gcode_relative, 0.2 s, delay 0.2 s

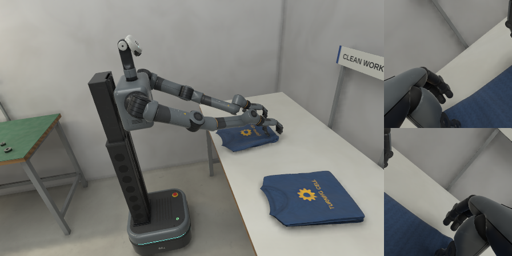R 834 -99 853, 31 1 -95, 95 1 31, 44, tips 17 16 124, 26 77 125, 6 77 125, -15 77 121. L 838 98 851, 31 -1 -95, -95 1 -31, 40, tips 17 -18 124, 26 -75 125, 6 -75 125, -15 -75 121. Base. Camera 246 -1249 1655, 7 86 -51, 98 -14 -11

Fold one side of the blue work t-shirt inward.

T1 G91 G1 X-1.8 Y0.0 Z3.7 A0.0 B0.0 C0.0 S44.1
T2 G91 G1 X-0.8 Y-0.5 Z5.1 A0.0 B0.5 C0.5 S40.5
